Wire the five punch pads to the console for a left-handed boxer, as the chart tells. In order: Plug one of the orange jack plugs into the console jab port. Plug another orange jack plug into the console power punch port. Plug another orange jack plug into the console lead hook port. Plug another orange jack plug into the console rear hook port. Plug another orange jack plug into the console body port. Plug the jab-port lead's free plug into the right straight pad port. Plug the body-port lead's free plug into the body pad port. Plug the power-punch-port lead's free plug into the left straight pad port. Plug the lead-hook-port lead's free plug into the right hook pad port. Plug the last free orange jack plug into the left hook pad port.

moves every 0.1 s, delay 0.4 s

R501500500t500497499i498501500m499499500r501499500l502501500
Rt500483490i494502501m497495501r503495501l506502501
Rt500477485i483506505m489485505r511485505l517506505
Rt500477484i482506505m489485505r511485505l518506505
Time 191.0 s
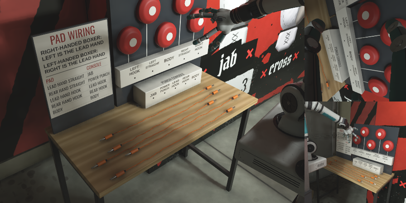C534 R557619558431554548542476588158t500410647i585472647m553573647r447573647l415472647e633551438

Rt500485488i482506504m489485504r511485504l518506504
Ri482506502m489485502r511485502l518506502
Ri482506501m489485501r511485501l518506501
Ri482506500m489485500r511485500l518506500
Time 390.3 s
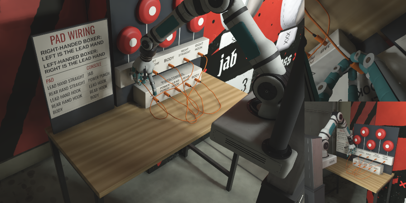C534 R489695581480595525440468573084t500381627i509486648m513508649r487509649l490486648e563573516

R500501502m493497497r508498497l505507496
Rr509496497l505506496
hold
Ri507498500m504506500r496507500l493498500
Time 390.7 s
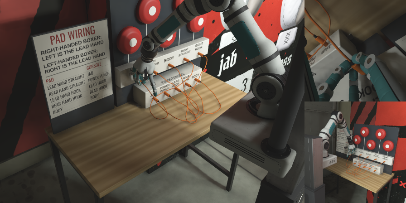C534 R490695580478594526440467573088t500381627i510491648m513512650r487513651l490491648e564571515

Ri508499500m504507500l492499500
Ri508500500m503507500r497507500l492500500
Ri509501501m503507500r497507500l492500501
Ri504501500m503506499r498505499l497501500
Ri501502500r498505499l499502500
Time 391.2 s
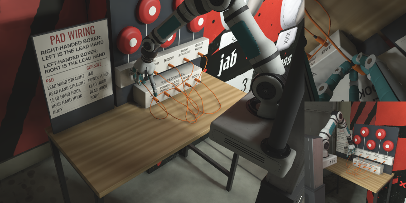C534 R490695580478594526440466573090t500381627i511491647m514514649r485515650l488491647e564571515

Ri499502499m501503498r499503498
Rr500502498l501502499
Rr500500498
Ri500501500m500501499
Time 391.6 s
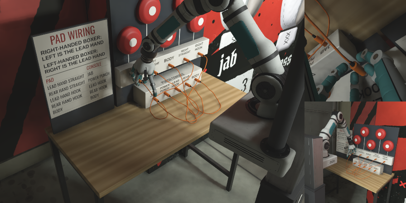C534 R489695580478594526440466573102t500381627i520492648m518522649r482523650l480491647e564571515

Rr500500499l500501500
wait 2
R505500496
R507501493
R506500495
hold
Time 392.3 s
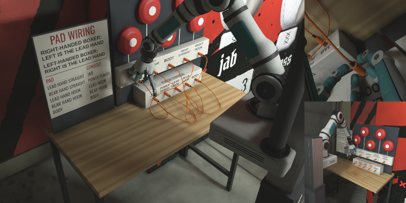C534 R489695580478594526440466573103t500381627i519494647m518524647r482524647l481494647e564571515

hold
hold
hold
Ri493502500m495494501r505494501l507502500
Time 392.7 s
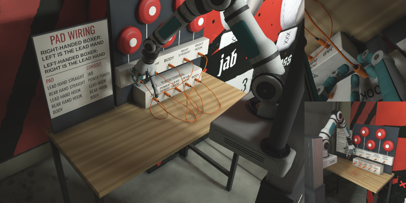C534 R491696578478594526440466573103t500381627i519494647m518524647r482524647l481494647e565570514

hold
Ri493502500m495494501r505494501l507502500
Ri492503498m495494500r505494500l507502499
Ri493503498m495494500r505494500l508503498
Rm495494500r505494500
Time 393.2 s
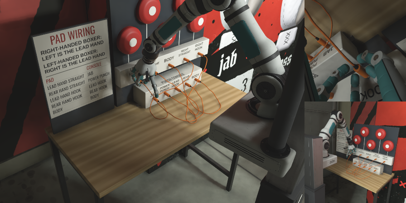C534 R491696579478594526440466573098t500381627i515495648m515521648r485521648l485495647e565570514

Ri492503497m495494500l507503498
Ri489504495m494495499r507494499l510504496
Ri488504494m492494498r508494498l511504495
Ri486505491l514505492
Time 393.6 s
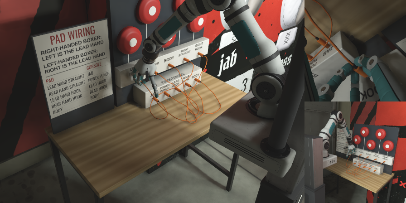C534 R491696579478594526440466573093t500381627i510497647m514518650r486518650l490497647e565570514

hold
hold
R499499502
R497497505
R495497507i496502497l504502496
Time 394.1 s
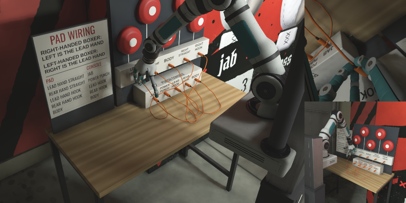C534 R491696579478594526440466573092t500381627i509497648m514516651r486517651l491497648e565570514

R494498509i493504495r508497497
R494498510i491507494m493498498r508498498l504506496
R493498511i489512492m493501499r507501499l508511493
R492498512i488516490m494503500r508503499l511516491
R491498513m493500498r508500498
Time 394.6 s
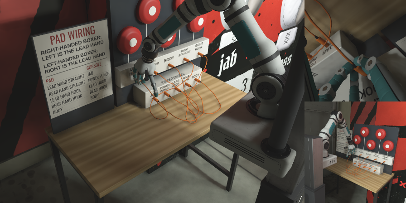C534 R490695580479594526440467573088t500381627i510494648m513513651r486513651l491494648e564571515

R492499512
R496499507
R498499503
R501499500
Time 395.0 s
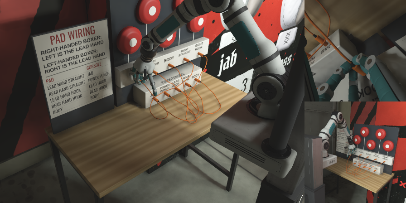C534 R488695582479594525440467573088t500381627i509495647m513513651r486514651l490495647e563573516

R504500497
R505500496
R504499497
hold
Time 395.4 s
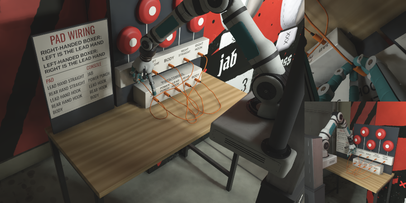C534 R488695582479594526440467573089t500381627i509496647m513514651r486514651l490496647e564572516

hold
hold
Ri507496501m504506500r496507500l493496501
Ri506494501m504507500l494494501
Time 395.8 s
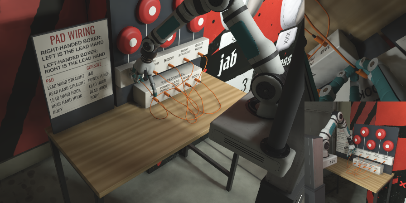C534 R489696580478594526440466573091t500381627i509503646m513516651r486516652l490503646e564571515

Ri506493501r497507500l494493501
Ri507495500m503507499r497506499l494495500
Ri507497500l493496500
Ri505498500r498503498l496498500
Rm501501498r499502498l498498501
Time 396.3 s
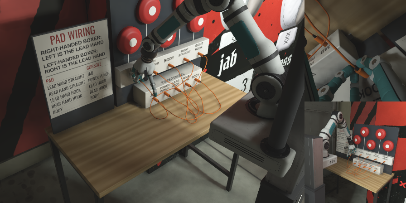C534 R489695580478594526440466573100t500381627i514498646m517521651r483522651l485498646e565571515

Ri500498501r500501498
Rm500500498r501499498
Rm500500498r501499498
hold
